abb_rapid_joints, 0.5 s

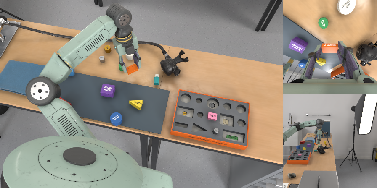R joints -62 112 76 94 54 103 -81, 674 51 86, -15 -15 -98, 66 -76 1, 47. Torso joints 580. Camera 88 -147 1000, 45 12 -89, 22 -98 -2
MoveAbsJ [-61.6,111.8,75.8,93.9,54.2,103.0,-81.0], vmax, fine, tool0;
g_MoveTo 47.1;
Set_torso [580.1];

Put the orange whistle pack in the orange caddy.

MoveAbsJ [-65.5,115.1,67.7,106.1,68.1,98.6,-84.2], vmax, fine, tool0;
g_MoveTo 39.2;
